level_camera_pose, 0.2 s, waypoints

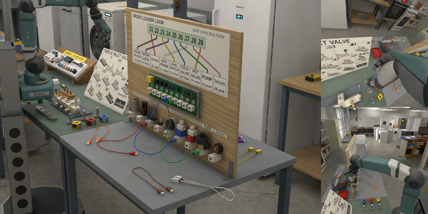R -342 568 2770, -31 93 21, 90 36 -26, 19, tips 15 23 124, 15 70 126, 6 44 74. Base. Camera 995, 0 33 94, 100 1 0
R414642943469593521590536474019t500500500i500500500m500500500 B500500500

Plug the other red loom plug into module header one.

R416643925476593527584534457019
